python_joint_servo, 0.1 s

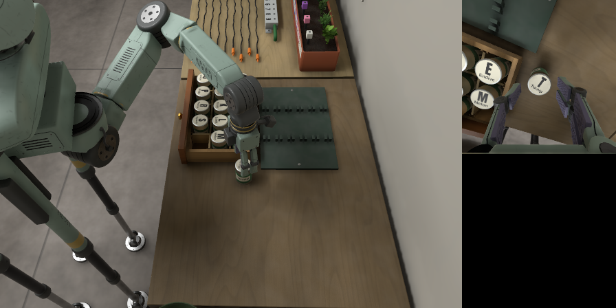R joints -56 108 77 122 68 91 -79, 607 -62 101, 0 0 -100, 18 -98 0, 66. Torso joints 562. Base. Camera 491 -619 930, 8 57 -82, 98 -19 -3
arm.servo_j([-0.974, 1.884, 1.349, 2.131, 1.184, 1.582, -1.373])
arm.gripper.move(0.066)
torso.move(0.562)
base.move(0.000, 0.000, 0.000)

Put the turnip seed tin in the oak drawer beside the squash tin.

arm.servo_j([-0.974, 1.879, 1.368, 2.146, 1.206, 1.565, -1.389])
